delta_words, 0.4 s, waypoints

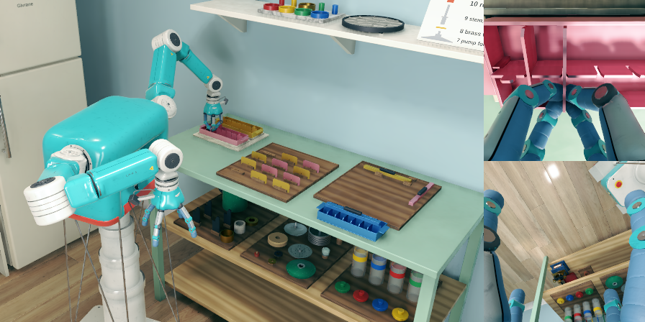R -178 800 1211, 0 100 0, 36 0 93, 126, tips 0 -73 123, 72 0 123, 0 72 123, -72 0 123. L -111 954 2260, 0 100 0, 99 0 11, 0, tips 0 7 122, 7 0 122, 0 -7 122, -7 0 122. Base. Camera 1006, 1 44 90, 100 -2 0

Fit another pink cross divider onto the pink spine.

R right 0 tipaway 0m500500500r500500500 L down 3 close 1t500489493i484498490m500517489r516498490 B500500500
